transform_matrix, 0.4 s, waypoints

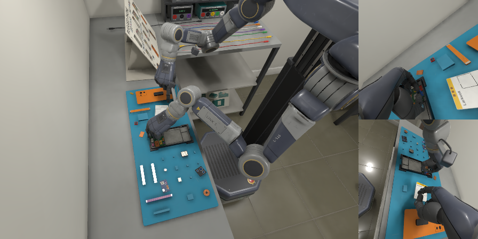R 414 -157 876, -10 -17 -98, 48 85 -20, 0, tips 33 78 94, 29 110 121, 5 40 64, -10 37 59, -22 38 55. L 501 31 821, -1 0 -100, -99 -10 1, 1, tips 17 -34 106, 19 -56 108, 7 -44 69, -10 -41 61, -21 -40 55. Base. Camera 553 447 1518, -18 -55 -82, -97 24 5
right matrix: -0.870 0.484 -0.098 0.414 0.494 0.853 -0.170 -0.157 0.002 -0.196 -0.981 0.876; gripper: 0.000; thumb: 0.033 0.078 0.094; index: 0.029 0.110 0.121; middle: 0.005 0.040 0.064; ring: -0.010 0.037 0.059; little: -0.022 0.038 0.055
left matrix: 0.100 -0.995 -0.005 0.501 -0.995 -0.100 -0.001 0.031 0.000 0.005 -1.000 0.821; gripper: 0.001; thumb: 0.017 -0.034 0.106; index: 0.019 -0.056 0.108; middle: 0.007 -0.044 0.069; ring: -0.010 -0.041 0.061; little: -0.021 -0.040 0.055
base: 0.000 0.000 0.000

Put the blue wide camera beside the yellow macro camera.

right thumb: 0.033 0.078 0.095; little: -0.022 0.037 0.055
left matrix: 0.068 -0.997 -0.023 0.502 -0.998 -0.067 -0.018 0.031 0.017 0.024 -1.000 0.814; gripper: 0.000; thumb: 0.017 -0.036 0.105; index: 0.018 -0.054 0.107; ring: -0.010 -0.042 0.061
